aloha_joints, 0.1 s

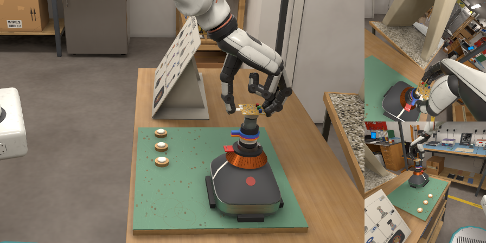R joints 35 25 86 9 41 -41, 672 -353 261, -1 1 -100, 96 -29 -1, 62, tips 20 24 177, 34 107 178, 9 107 178, -14 59 84, -30 58 76. Torso joints 522. Base. Camera 173 -1197 720, 33 82 -46, 93 -35 3
[0.612, 0.444, 1.497, 0.150, 0.711, -0.714, 0.45, 0.020, 0.024, 0.177, 0.034, 0.107, 0.178, 0.009, 0.107, 0.178, -0.014, 0.059, 0.084, -0.030, 0.058, 0.076, 0.522, 0.000, 0.000, 0.000]

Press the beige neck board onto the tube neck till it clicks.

[0.612, 0.445, 1.496, 0.150, 0.711, -0.714, 0.34, 0.020, 0.028, 0.177, 0.033, 0.104, 0.178, 0.009, 0.105, 0.178, -0.015, 0.059, 0.084, -0.030, 0.058, 0.076, 0.522, 0.000, 0.000, 0.000]
